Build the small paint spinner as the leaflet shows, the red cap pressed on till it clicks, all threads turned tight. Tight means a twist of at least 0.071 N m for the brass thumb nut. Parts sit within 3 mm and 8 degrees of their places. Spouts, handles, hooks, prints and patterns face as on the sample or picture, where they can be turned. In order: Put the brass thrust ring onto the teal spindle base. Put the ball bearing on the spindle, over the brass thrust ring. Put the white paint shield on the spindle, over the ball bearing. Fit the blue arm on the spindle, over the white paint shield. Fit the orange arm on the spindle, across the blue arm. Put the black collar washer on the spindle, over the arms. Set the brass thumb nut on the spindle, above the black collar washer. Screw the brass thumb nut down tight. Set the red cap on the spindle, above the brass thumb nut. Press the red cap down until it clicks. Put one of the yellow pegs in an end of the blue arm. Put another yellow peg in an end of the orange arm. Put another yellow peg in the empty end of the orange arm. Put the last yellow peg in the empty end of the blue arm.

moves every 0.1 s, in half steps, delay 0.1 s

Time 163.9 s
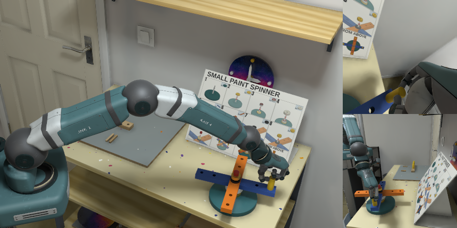C535 R588755518500600500599500516008t517531607i518562608m506545563e483661497

hold
R496500491500502500500
R491500480500504500500
R486500470500506500500
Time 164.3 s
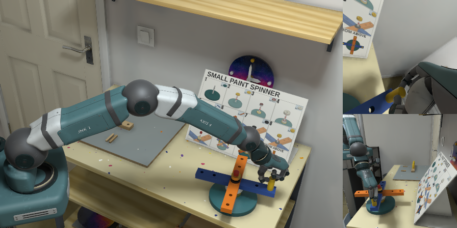C535 R587755516500600500599500515008t517531607i518562608m506545563e482660496

R482500465
R483500470500504500500
R486500477
hold
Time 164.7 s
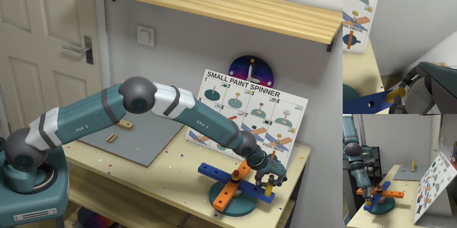C535 R584755510500600500599500512008t517531607i518562608m506545563e481656494

hold
hold
Rt501503499i501495498
Rt500501499i500498499
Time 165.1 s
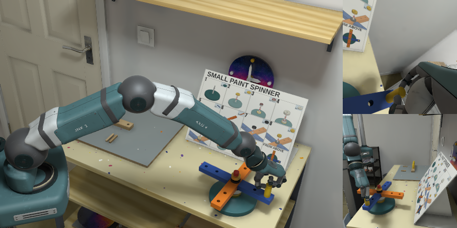C535 R584755510500600500599500512008t517531607i518562608m506545563e481656494

Rt500499500i500501500
Rt499497500i499503500
Rt499495500i499505500
Ri500504500
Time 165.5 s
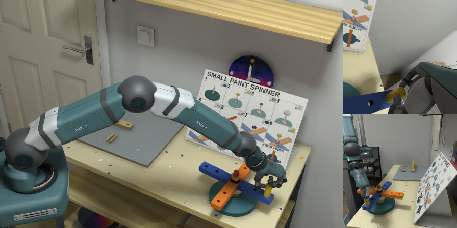C535 R584755510500600500599500512012t517528606i517565608m506545563e481656494

Rm500499503
Rm500499506
R498496499
R497478501m500500506
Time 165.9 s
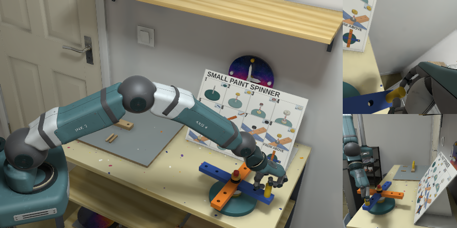C535 R583755510500600500599500512015t517526606i518568608m506544568e481655494

R491458506m500500506
R465458532500494500500m500500505
R435470558499490502500
R418482574499486502500
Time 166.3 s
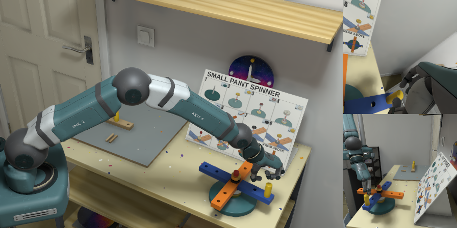C535 R577748516500600500599500516015t517526606i518568608m506544574e475647496

R415490579500484500500
R414494580500484500500
R414496580501484503500
R413498582501482503500
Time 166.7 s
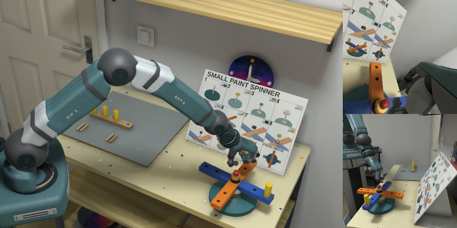C535 R559746532500600500596500527015t517526606i518568608m506544574e466637502

R413500582500482500500
R413500582500480500500
R413500582499480502500
R413502582499480502500
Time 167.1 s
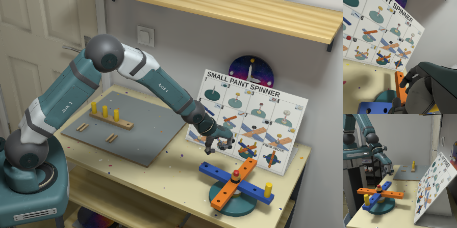C535 R541746548500600500592500540015t517526606i518568608m506544574e458632507

R413504582500480500500
R413504582500478500500
R413502582500478500500
R412504584501478503500
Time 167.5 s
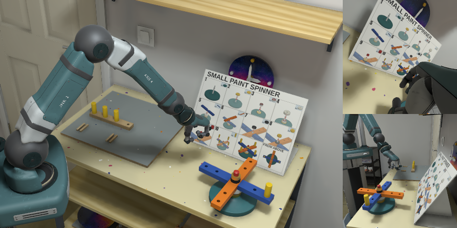C535 R523746564501600500584500554015t517526606i518568608m506544574e451628513

R412506584501478503500
R413506582500476500500
R411506581500476500500
R411508581500476500500
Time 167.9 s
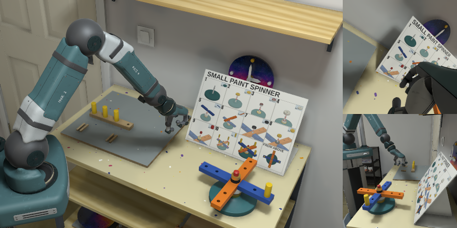C535 R505748581500600500574500568015t517526606i518568608m506544574e444628520

R411510581502476501500
R410510583502476501500
R411510581502476501500
R411512581500476500500
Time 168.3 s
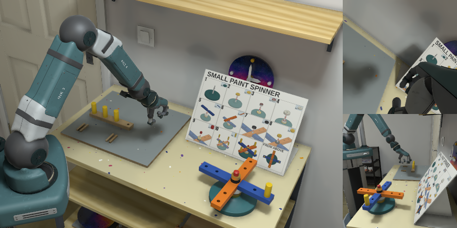C535 R488750597500600500561500579015t517526606i518568608m506544574e439629527

R411514581499478502500
R411514581501478503500
R409516580502478501500
R410520578502478501500
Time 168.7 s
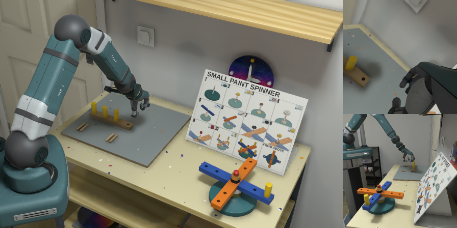C535 R470753613500600500547501588015t517526606i518568608m506544574e433633536

R413524578500478500500
R414530576500480500500
R419536572502482501500
R437538555503486499500
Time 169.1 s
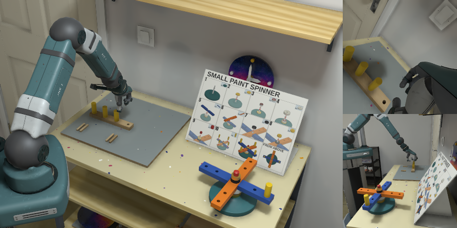C535 R453759629500600499534501594015t517526606i518568608m506544574e427640546

R460536534503492499500
R481524514502496501500
R493510503
hold
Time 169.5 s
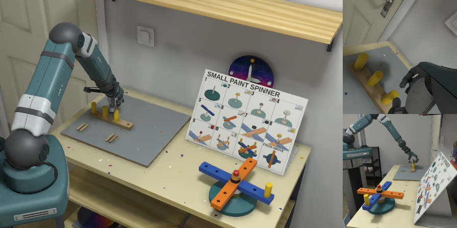C535 R448764633500600500530500595015t517526606i518568608m506544574e426644550

R498498499500500500500
R500500500
R500512500
R500522500
R500528500
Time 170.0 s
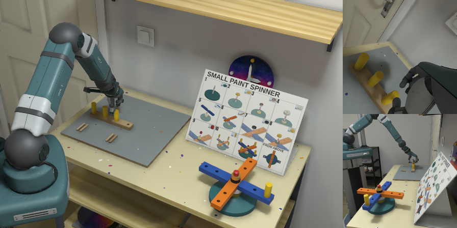C535 R447766633500600500530500595015t517526606i518568608m506544574e426646551

R500526500
R499518497
hold
hold
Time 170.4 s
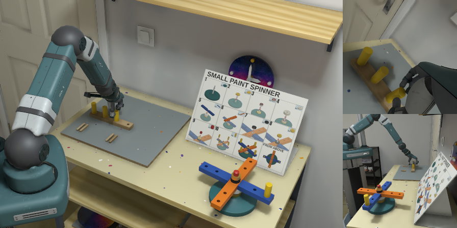C535 R447770633500600500530500595015t517526606i518568608m506544574e426648553

hold
Rt501505500i500495500
hold
Ri501495500
Rt500502500i500494500
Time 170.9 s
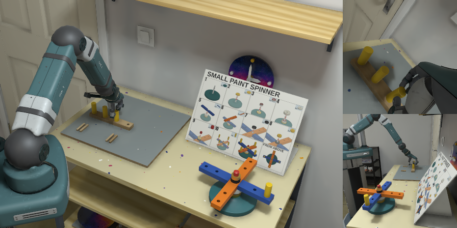C535 R447770633500600500530500595009t517529607i518564608m506544574e426648553

Rt500498499i500499499
Rt500500499i500498498m500500499
R500500500t500503498i501496497m500500497
Rt500505498
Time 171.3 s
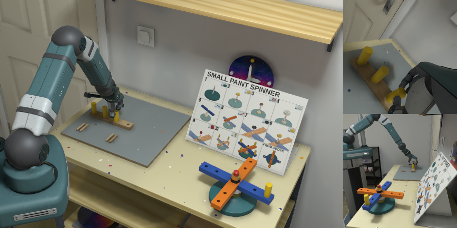C535 R447770633500600500530500595009t517529606i518562607m506544573e426648553

Rt501505498i501494498m500500497
Rm500500497
R500492500m500500497
R500476500m500500497
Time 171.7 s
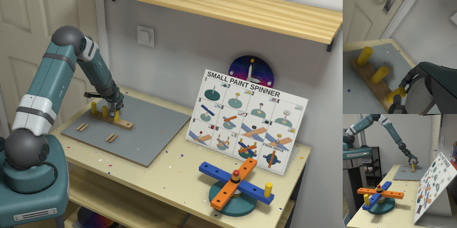C535 R447770633500600500530500595007t518531606i518562608m506544569e426648552

R504462493
R512452481500502500500t499504498i501493497m500500497
R528448463500508500500
R546450439500512500500m500500497
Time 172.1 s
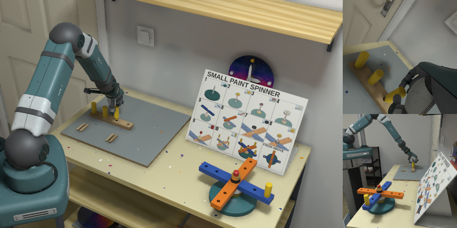C535 R449762631500600500531500595007t518531606i518562608m506544566e426641547

R558458419500516500500
R566466411500518500500
R568474411499520502500m500501499
R569478409497520501500
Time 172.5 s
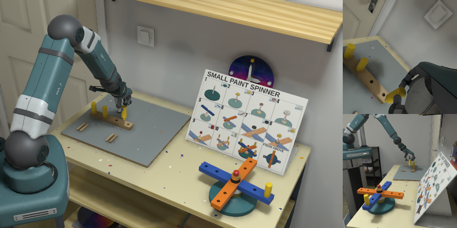C535 R461754615500600501542499591007t518531606i518562608m506544564e430631536

R570482407498522499500
R571482406500522500500
R571484406500524500500
R571486406498524499500
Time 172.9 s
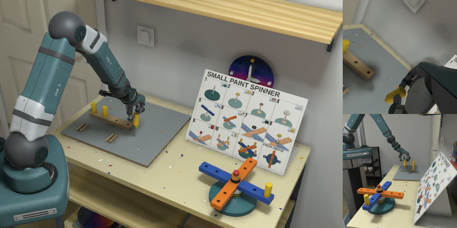C535 R474750596500600501556500583008t518531606i518562608m506545563e433625525

R573490404497524501500
R573490404498526499500
R573490404500526500500
R573492404498526499500
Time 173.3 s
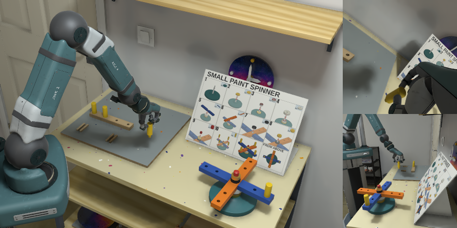C535 R489747577500600501570500572008t518531606i518562608m506545563e437622516

R573492404498526499500
R573494404498526499500
R574494402500528500500
R574496402500528500500
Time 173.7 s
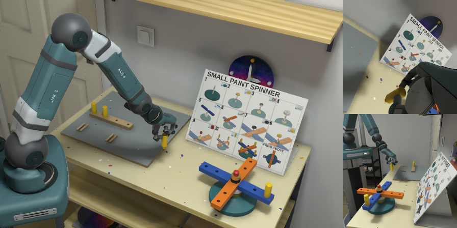C535 R503746558500600500582500557008t518531606i518562608m506545563e441621508

R573496404498526499500
R574498402498526499500
R572498401498526499500
R572500401500526500500
